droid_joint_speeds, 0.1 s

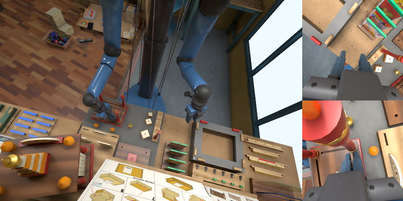R joints 5 4 78 30 -85 -96, 455 -136 862, 1 50 -87, 100 -3 0, 8. L joints 16 -8 127 -4 -105 13, 403 323 1034, 22 13 -97, 50 -86 0, 35. Torso joints 829. Base. Camera 764 65 1822, -47 1 -89, -22 97 13

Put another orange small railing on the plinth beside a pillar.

[-0.01, 0.01, -0.08, 0.00, 0.06, -0.03, 1.00, 0.00, 0.00, 0.00, 0.00, 0.00, 0.00, 0.63, 0.000, 0.000, 0.000, 0.00]
